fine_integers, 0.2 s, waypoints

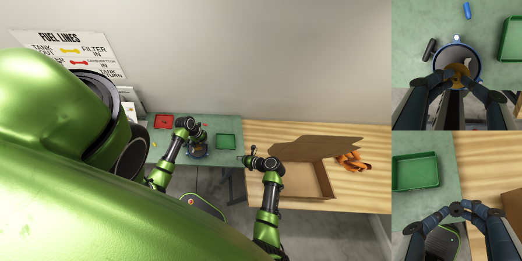R 494 -44 74, 43 18 -88, 46 -89 4, 18, tips 0 -21 145, 12 15 146, -12 14 146. L 401 229 96, -1 3 -100, 43 -90 -3, 11, tips 0 15 145, 12 -13 146, -12 -14 146. Base. Head 33 61. Camera 87 36 954, 40 26 -88, 55 -83 0
49438,-4424,7402,-28928,-7169,-7343,1841,0,-2070,14502,1152,1539,14612,-1151,1422,14613,40108,22889,9591,-30324,-6884,94,1141,0,1501,14452,1151,-1321,14628,-1151,-1379,14596,0,0,0,5844,10728

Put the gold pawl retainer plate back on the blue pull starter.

49442,-4427,7396,-28927,-7168,-7340,338,0,-1046,14191,1151,682,14299,-1151,448,14235,40119,22863,8975,-30321,-6887,92,0,0,903,14198,1152,-801,14476,-1151,-976,14478,14,-3,2,5837,10728
